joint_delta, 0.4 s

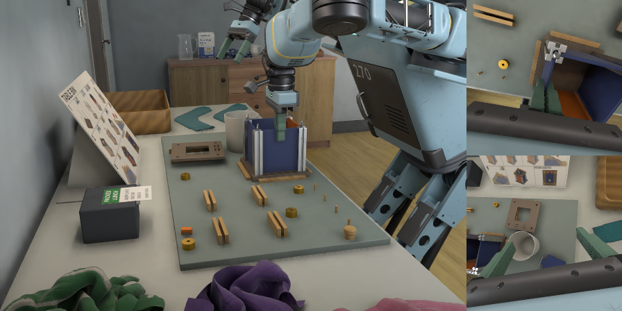R joints 140 79 -97 135 -96 72 -139, 446 -304 291, 54 17 -83, 30 -96 0, 110. L joints 131 22 -113 119 95 -68 93, 386 65 129, 0 0 -100, 1 -100 0, 3. Torso joints 420. Base. Camera 705 1114 449, -17 -93 -32, -98 19 -2

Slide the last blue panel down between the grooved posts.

R500499500500499501500500 L500498498499498497502523 B500500500
